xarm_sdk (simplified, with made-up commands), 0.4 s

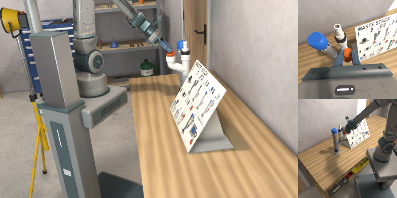R 387 -271 308, 22 -68 -71, -95 -31 1, 24. Camera -944 -936 693, 78 48 -41, 49 -87 -7
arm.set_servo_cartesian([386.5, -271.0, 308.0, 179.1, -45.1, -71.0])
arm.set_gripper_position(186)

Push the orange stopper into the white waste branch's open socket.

arm.set_servo_cartesian([385.9, -270.2, 294.7, 179.0, -44.8, -70.9])
arm.set_gripper_position(0)
